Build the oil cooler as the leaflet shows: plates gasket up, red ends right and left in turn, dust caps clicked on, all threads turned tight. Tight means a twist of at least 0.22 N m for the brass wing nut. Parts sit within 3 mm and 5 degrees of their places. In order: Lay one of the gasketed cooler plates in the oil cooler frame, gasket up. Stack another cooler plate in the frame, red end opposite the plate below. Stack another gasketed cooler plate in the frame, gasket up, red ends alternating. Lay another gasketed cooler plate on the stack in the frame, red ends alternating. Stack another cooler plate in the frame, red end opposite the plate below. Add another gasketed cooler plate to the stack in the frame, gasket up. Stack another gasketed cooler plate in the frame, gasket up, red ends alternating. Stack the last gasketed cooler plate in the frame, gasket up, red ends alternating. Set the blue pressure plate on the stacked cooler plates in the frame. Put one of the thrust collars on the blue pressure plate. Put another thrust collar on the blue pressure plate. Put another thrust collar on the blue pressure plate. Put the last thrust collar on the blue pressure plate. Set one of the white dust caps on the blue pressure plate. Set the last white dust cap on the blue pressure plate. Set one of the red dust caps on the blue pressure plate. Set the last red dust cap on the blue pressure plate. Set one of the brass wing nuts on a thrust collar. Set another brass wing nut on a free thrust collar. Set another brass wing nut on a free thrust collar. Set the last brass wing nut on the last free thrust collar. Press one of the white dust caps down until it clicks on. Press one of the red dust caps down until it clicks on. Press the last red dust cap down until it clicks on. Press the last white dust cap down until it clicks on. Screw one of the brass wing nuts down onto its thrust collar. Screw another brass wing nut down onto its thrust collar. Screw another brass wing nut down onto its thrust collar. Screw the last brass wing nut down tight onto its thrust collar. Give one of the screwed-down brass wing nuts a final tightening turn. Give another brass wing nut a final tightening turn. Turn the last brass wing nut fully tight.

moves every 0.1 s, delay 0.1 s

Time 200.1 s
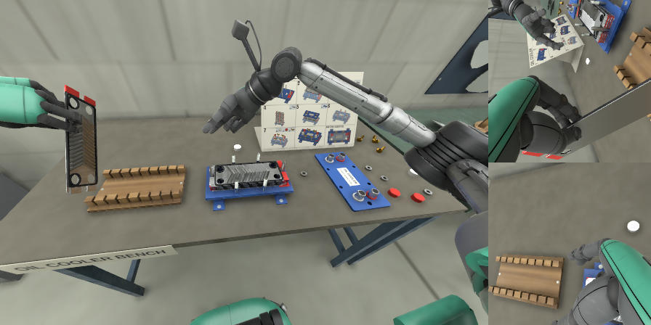C544 R480552340421542456487559580096t515490624i523603625m506604626r490540566l479539559e594542301 L411545330492574567401503485000t515460625i524447626m506446625r490458556l478458551e377547226 E486537

R491500499477508526500 L556492503501493499500
R487500496484506519500 L556492504500493499500
R485500494491503510500 L556493504500494500500
R489500495497501504500 L556493504500494500500
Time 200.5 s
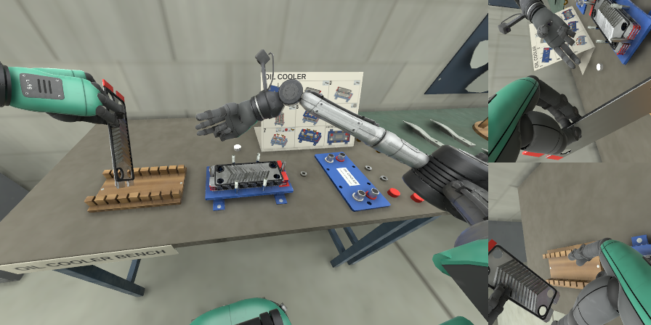C544 R474550340409502459473573563096t515490624i523603625m506604626r490540566l479539559e594550298 L434542332485573566403503475000t515460625i524447626m506446625r490458556l478458551e380549238 E486537

L555493504500493500500
R500500499 L550492503500494500500
L544493502501495500500
L533495502501496499500
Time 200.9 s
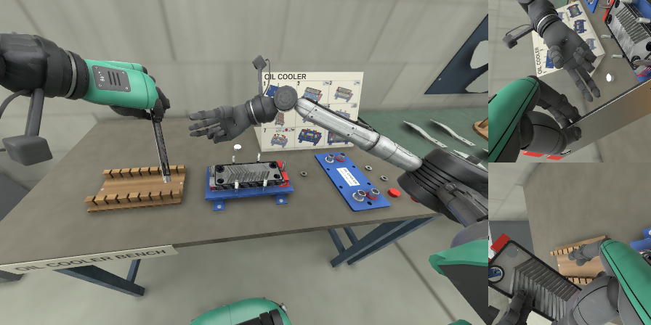C544 R472550339409500459472573562096t515490624i523603625m506604626r490540566l479539559e594551299 L456539333479573565406503466000t515460625i524447626m506446625r490458556l478458551e389549255 E486537

L522497501500497499500
L511498500
hold
hold
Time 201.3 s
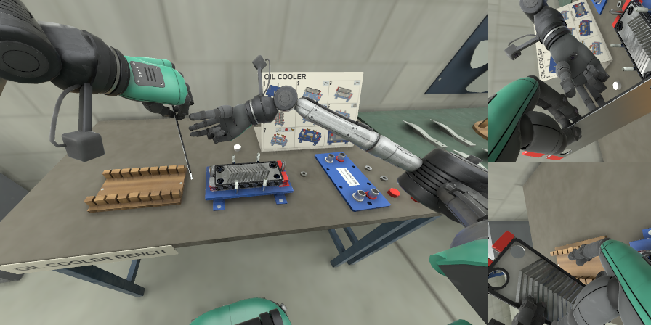C544 R472550339409500459472573562096t515490624i523603625m506604626r490540566l479539559e594551299 L464538334477573564407504462000t515460625i524447626m506446625r490458556l478458551e393548260 E486537

hold
R495502494499502500500
R489505489498504501500
R484504488
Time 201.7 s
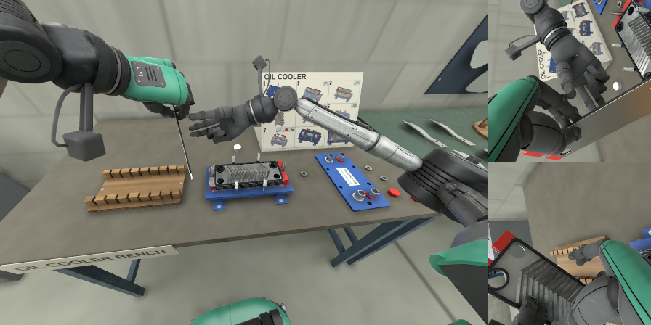C544 R471551338408500461473574562096t515490624i523603625m506604626r490540566l479539559e594551298 L464538334477573564407504463000t515460625i524447626m506446625r490458556l478458551e392548260 E486537

R483501490
R488499494500501500500 Li497511495r499499500
R495499498
R500500500 L501499500
